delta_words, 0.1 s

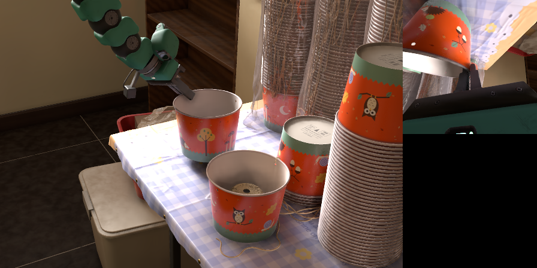R -25 545 1186, 66 71 25, -62 31 72, 5. Camera 689, 1 49 87, 100 -2 0

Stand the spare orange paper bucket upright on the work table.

R right 18 down 2 near 32 tipaway 1 cw 5 tipleft 1 close 5
